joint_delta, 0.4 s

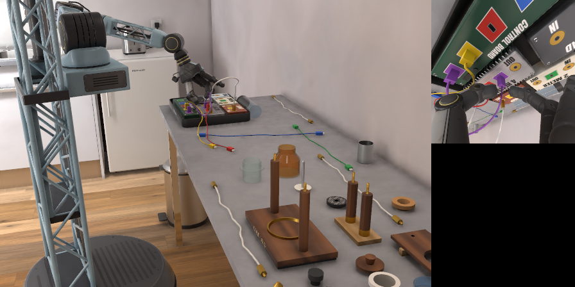R joints -90 86 -75 124 -88 -48 116, 590 202 83, 35 -29 -89, 83 54 15, 20, tips 0 -22 158, 30 124 157, 0 21 160, -30 125 157. Torso joints 569. Base. Camera -250 -1659 599, 41 85 -33, 90 -44 -3

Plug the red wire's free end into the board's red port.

R476445444504407450536501t500500500i500500500m500500500r500500500 B500500500
